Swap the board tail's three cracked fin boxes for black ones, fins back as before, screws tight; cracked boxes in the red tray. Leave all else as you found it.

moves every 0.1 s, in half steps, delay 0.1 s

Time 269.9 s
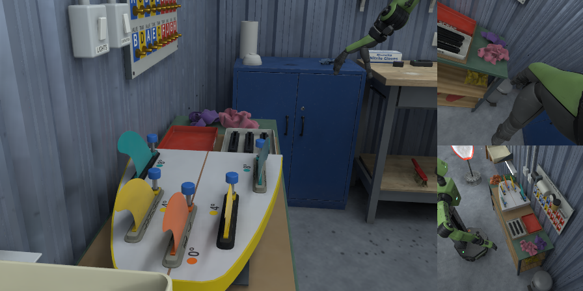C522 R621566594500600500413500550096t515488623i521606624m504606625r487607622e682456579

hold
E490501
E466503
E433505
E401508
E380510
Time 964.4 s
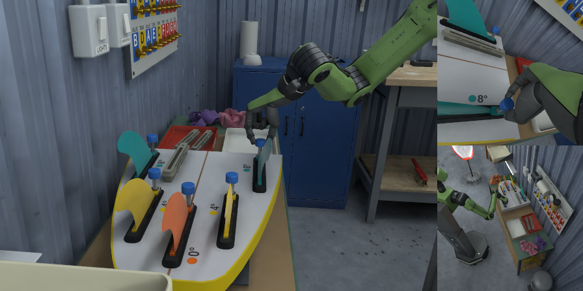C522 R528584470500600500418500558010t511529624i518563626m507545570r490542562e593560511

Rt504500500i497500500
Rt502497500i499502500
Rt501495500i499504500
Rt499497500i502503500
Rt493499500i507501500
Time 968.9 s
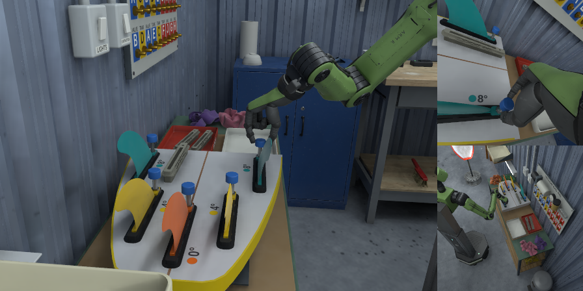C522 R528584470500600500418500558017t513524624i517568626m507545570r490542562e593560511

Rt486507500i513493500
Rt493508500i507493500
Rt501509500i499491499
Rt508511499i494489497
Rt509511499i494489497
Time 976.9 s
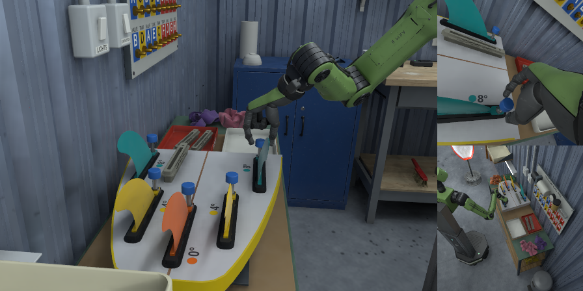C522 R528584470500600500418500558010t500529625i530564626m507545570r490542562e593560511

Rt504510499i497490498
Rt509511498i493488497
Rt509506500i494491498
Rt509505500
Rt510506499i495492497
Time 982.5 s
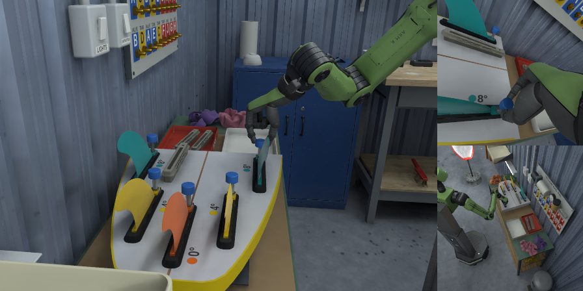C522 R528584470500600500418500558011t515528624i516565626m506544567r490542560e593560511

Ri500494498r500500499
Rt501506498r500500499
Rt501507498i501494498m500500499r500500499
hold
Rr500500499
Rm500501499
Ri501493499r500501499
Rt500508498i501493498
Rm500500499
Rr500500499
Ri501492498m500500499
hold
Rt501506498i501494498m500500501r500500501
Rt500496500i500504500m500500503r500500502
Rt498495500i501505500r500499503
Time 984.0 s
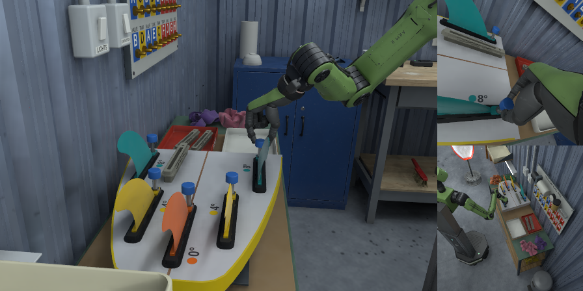C522 R528584470500600500418500558012t515528624i515564625m507545565r490543557e593560511

Rt493497500i506503500m500500503r500499503
Rt488502500i512498500
Rt486507500i514494500m500500502r500500502
Rt490508500i509492500m500500502
Rt498509500i502492499
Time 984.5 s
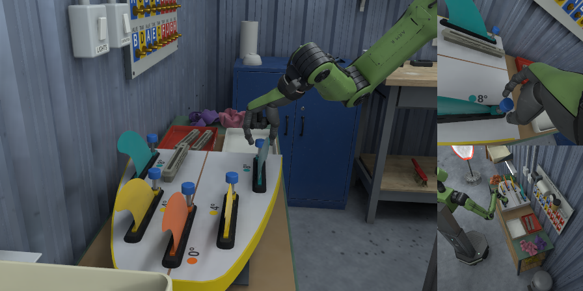C522 R528584470500600500418500558011t500528624i530564625m507545569r490542561e593560511

Rt506510500i496490498r500500501
Rt509511499i494489497m500500501
Rt509506500i494492498r500500501
hold
Rt509504499i495493497
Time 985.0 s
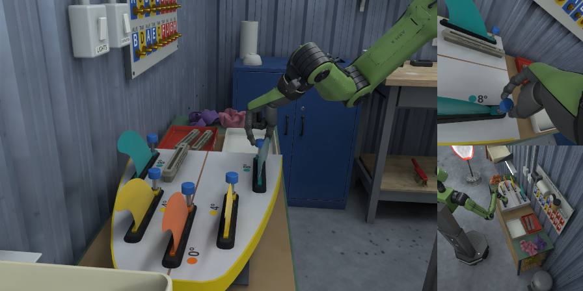C522 R528584470500600500418500558001t503536624i528559625m507544571r490542563e593559511

Rt510504498i495492496
Rt511505498i494492496m500500501
Rt511506498i493492497
Rt512507498i494492497r500500501
Ri495491497
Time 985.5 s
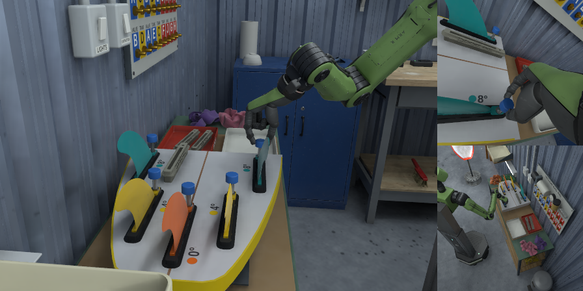C522 R528584470500600500418500558007t507531624i521562625m507544572r490542563e593560511

Rt511510497i497490497
Rt506498500i497501500
Rt505495500i498504500
Rt504495500i499505500
Rt498497500i504503500
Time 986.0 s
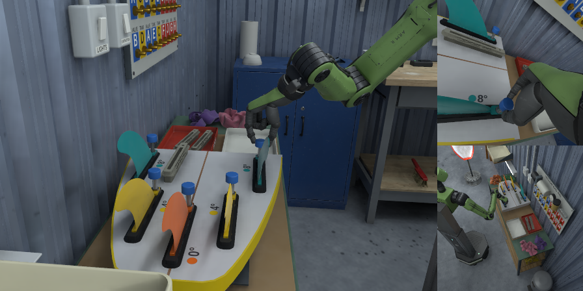C522 R528584470500600500418500558014t514526624i515566625m507545572r490542564e593560511

Rt490501500i509500500
Rt486505500i514495500
Rt487508500i512493500
Rt494508500i505492499
Rt503510499i498491498
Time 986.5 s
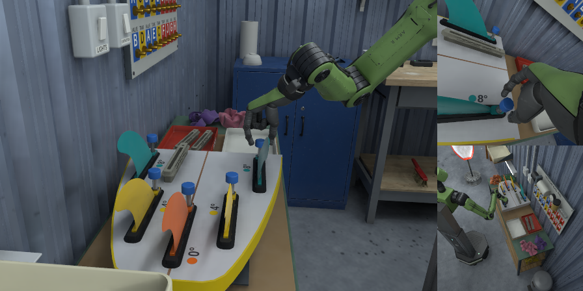C522 R528584470500600500418500558007t498531624i531561625m507545572r490542564e593560511

Rt509511499i494489497
Rt510507500i494491498
Rt509505500
Ri495492497
Rt510505499i494493497
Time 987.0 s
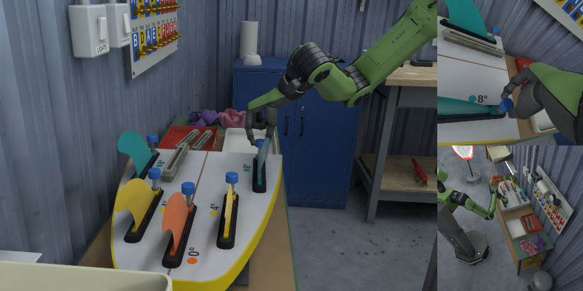C522 R528584470500600500418500558001t502535624i528559626m507545572r490542564e593560511

Rt511505498i493493496
Rt513505498i493493496
Rt514506498i494492497
Rt514507498i495492497
Rt514508498i496491497
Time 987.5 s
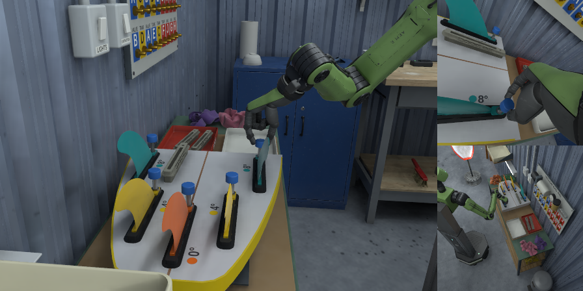C522 R528584470500600500418500557007t506532623i519563625m507545572r490542564e593560511

Rt509497501i496501500
Rt507494501i498504500
Rt506493501i499506500
Rt501496500i502504500
Rt493499500i507501500
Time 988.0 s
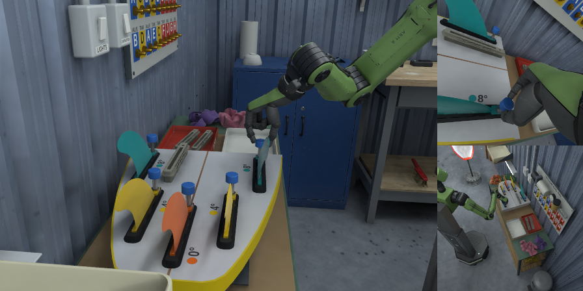C522 R528584470500600500418500558016t514525624i515568625m507545572r490542564e593560511

Rt487503500i512496500
Rt486507500i514493500
Rt492508500i509492500
Rt500509500i501492499
Rt507511499i495490497
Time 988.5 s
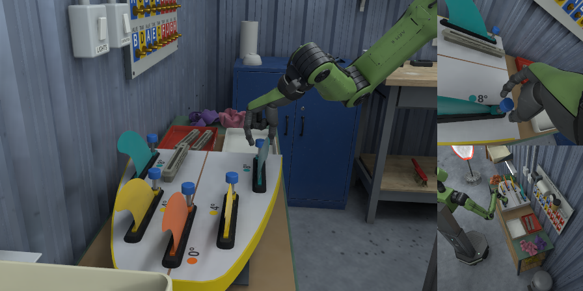C522 R528584470500600500418500558006t499531624i532561625m507545572r490542564e593560511

Rt509511499i493489497
Rt509505500i495492498
Ri495493497
Rt509504499i494493497
Rt510504499
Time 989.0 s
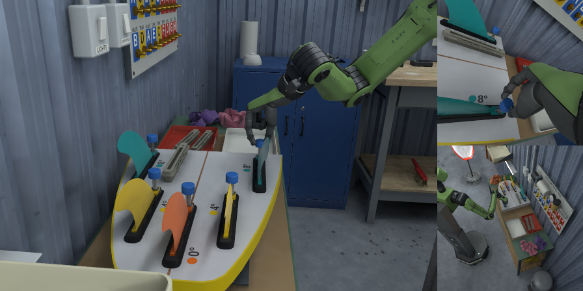C522 R528584470500600500418500558001t502536624i527559625m507545572r490542564e593560511

Rt512504498i494493497
Rt513504498i493493496
Rt514506498i493493497
Rt514507498i495491497
Ri497490497
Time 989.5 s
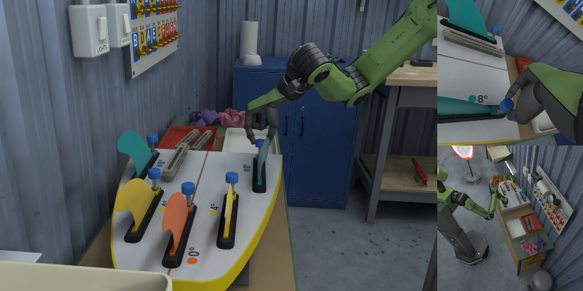C522 R528584470500600500418500558007t506532623i518563625m507545572r490542564e593560511

Rt508506499i499492498
Rt507498500i500499499
Rt507492501i500506500
Rt506492501
hold
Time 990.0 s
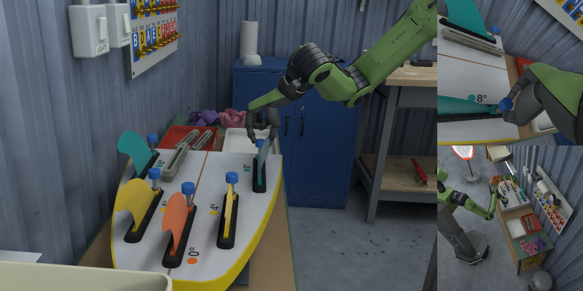C522 R528584470500600500418500558016t514525624i516567625m507545572r490542564e593560511

hold
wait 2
Rm500500501
Rt501501500i500501500m500499503r500499502
Rm500500502
R500494500t501494500i500507500m500499501
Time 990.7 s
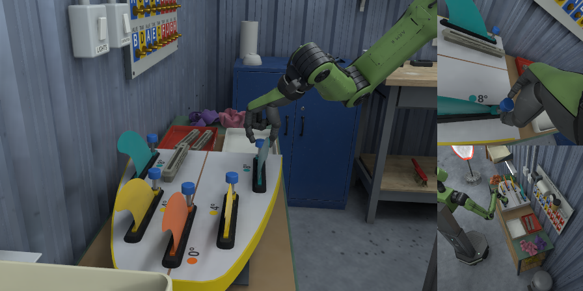C522 R528584470500600500418500558018t515524624i516569625m507544574r490541565e593560511

R500480500502500501500
R501466498503498503500
R501460498502492507500
R501458498503486509500
R502462501503486509500
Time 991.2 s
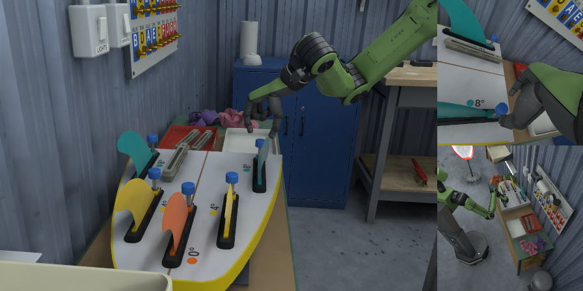C522 R528577470496600502416496554027t515518624i515576625m507543574r490541566e591558511

R502468501501490509500
R502482501
hold
R500500500500500500500
hold
Ri500501500
Rt499495501i499506501
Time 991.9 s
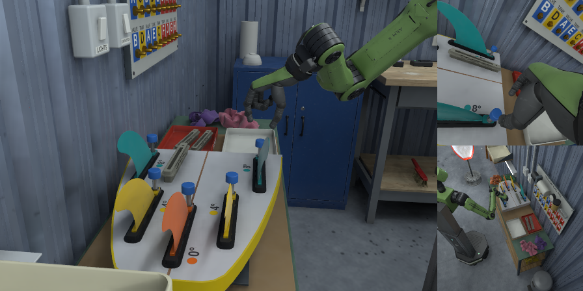C522 R528572470491600503413491549027t515518624i515576625m507543574r490541566e590556514

Rt499486502i499516502
Rt500477500i500524499
Rt501477498i501521497
Rt501484497
hold
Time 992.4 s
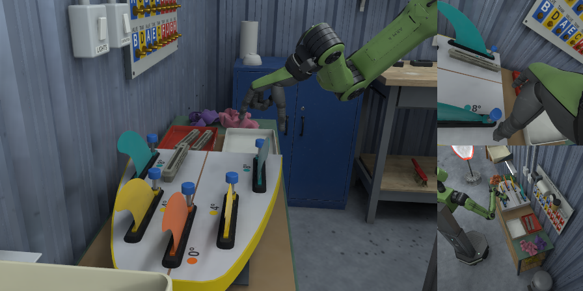C522 R528572470491600503413491549066t515492624i515603624m507543574r490541566e590556514

hold
hold
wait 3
R482502497503496499500t500513502i500487502
R463504492503494499500t500517501i500482498
R447506490503490497500t500515497i500485495
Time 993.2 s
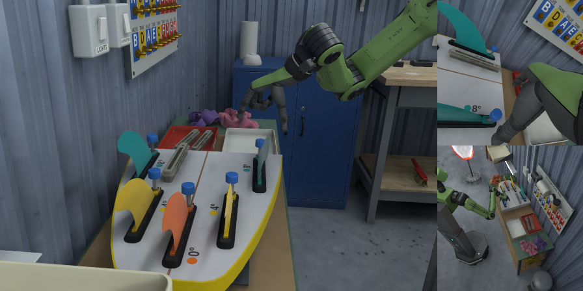C522 R526572470491600503413491548067t516491624i515601625m507543574r490541566e590556513

R438506489505488497500t500511490i500488485
R434506490505486497500t500512483i500489485
R432504491504486499500t500510486i501490490
R432504491504486499500t501512492i502490497
R432504489503486499500t501510498i501494500
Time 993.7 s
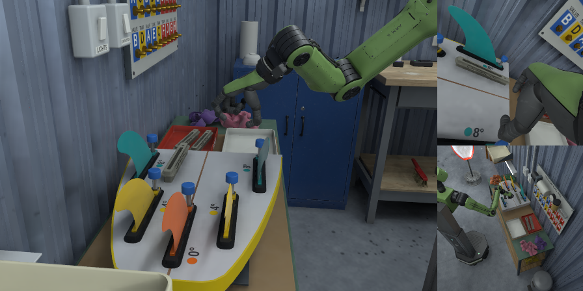C522 R510573467494600506408492538029t516515609i516576608m507543574r490541566e584554505

R432506489503484499500t501510500i500495500
R432506491504484501500t500502500i500497499
R432506491504482501500t500507497i502488495m500500498r500500498
R432508491504482501500t500500499i500498500m499500500r500499500
R434514490501482503500t501501500
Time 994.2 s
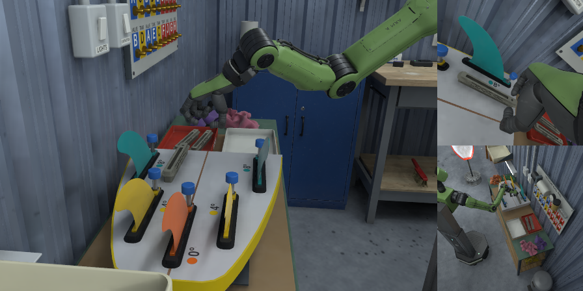C522 R491575464494599509403492524012t517527606i518565606m507543573r490541565e577549496

R440522492501484504500t501506498i501495498m500501500r500500499
R456532494499488504500t500500501i500501501m500500501r500500501
R473540498499492502500m500500501
R490540499497496501500r500500501
R498532499
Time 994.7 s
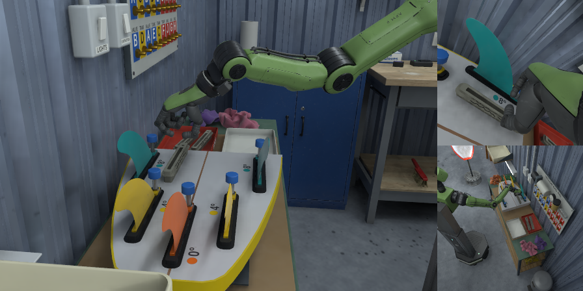C522 R478583462492599509401491511010t517529606i518564608m506543574r490540566e572544488

R502530501497500501500
R500526500
R500516500
hold
hold
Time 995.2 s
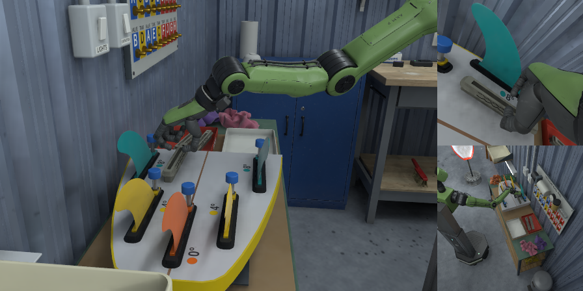C522 R477590462491599507401491511012t517528607i518566608m506543574r490540566e573546487

hold
R500504500501500498500
R498510499500502494500
R499512497500502492500
R501512498500502494500
R502516501499502496500
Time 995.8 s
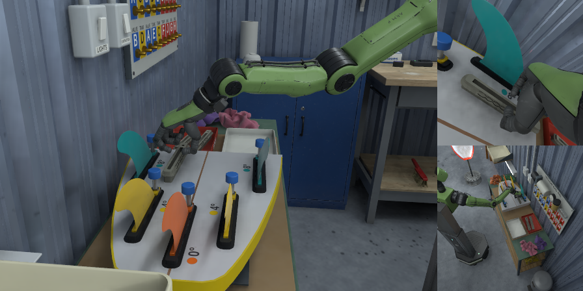C522 R477592462495600507401494512012t517528607i518566608m506543574r490540566e572544485

R500518500
hold
hold
R500500500500500500500
hold
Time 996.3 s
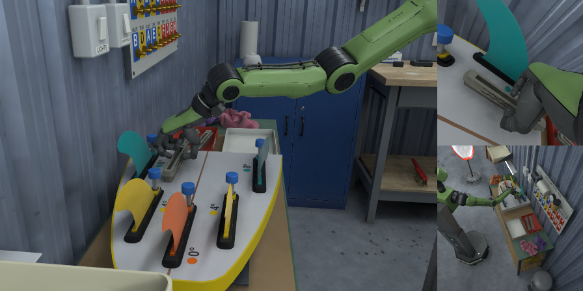C522 R477595462497600507401496512012t517528607i518566608m506543574r490540566e572544484

hold
Rt500504500i500496500
Rt500505500i500495500
Ri500495500
Ri501494500
Rt501500498i501497498
Rt501504497i501494496m500500497r500500497
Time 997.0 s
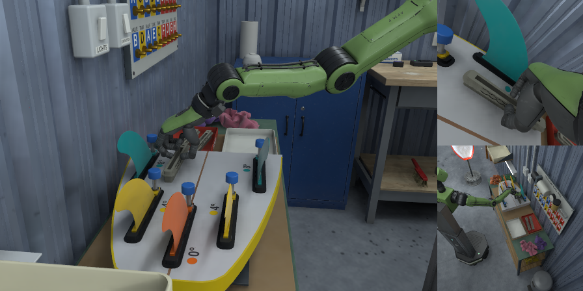C522 R477595462497600507401496512006t517531607i518561609m506543574r490540566e572544484

Rt501508495i501492495
Ri501493496m500500497r500500497
Rt501509496i502491496m500500497r500500497
Rt500509496m500500497
Rm500500497r500500497
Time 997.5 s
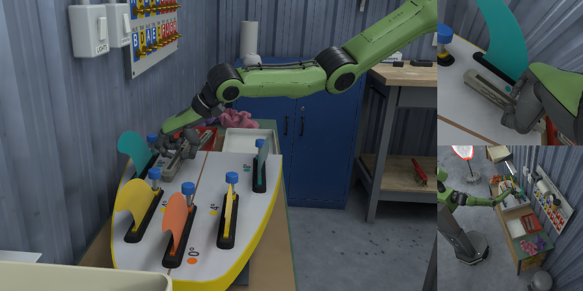C522 R477595462497600507401496512005t518532606i518561608m506543570r490540562e572544484

hold
R501492498i501490495m500500497r500501497
R501482498502500501500
R500466500m500500497r500501498
R503454499504500499500
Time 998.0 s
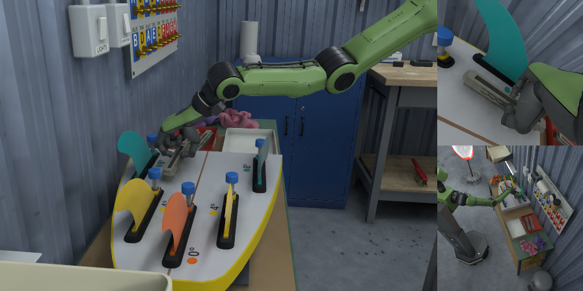C522 R477593462497600507401496512005t518532606i518561608m506543566r490541558e572544484

R506446487
R513444473500498500500m500501499r500501499
R527456448500490500500
R542474425498484499500
R557484417500478500500
